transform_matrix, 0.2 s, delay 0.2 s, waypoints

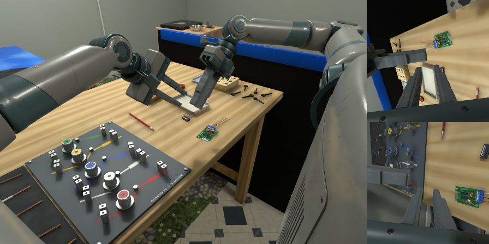R 436 -331 134, 17 64 -74, -21 -71 -67, 22. L 476 -292 162, -20 -72 -67, 17 65 -74, 26. Camera 161 215 467, 43 -72 -55, -86 -50 -1
right matrix: 0.962 -0.211 0.173 0.436 -0.273 -0.714 0.645 -0.331 -0.013 -0.667 -0.745 0.134; gripper: 0.022
left matrix: -0.965 0.173 -0.198 0.476 0.263 0.645 -0.717 -0.292 0.004 -0.744 -0.668 0.162; gripper: 0.026

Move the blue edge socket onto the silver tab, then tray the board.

right matrix: 0.826 -0.546 0.136 0.431 -0.535 -0.687 0.492 -0.338 -0.176 -0.480 -0.860 0.125; gripper: 0.072
left matrix: -0.965 0.172 -0.199 0.477 0.263 0.645 -0.718 -0.237 0.004 -0.745 -0.667 0.163
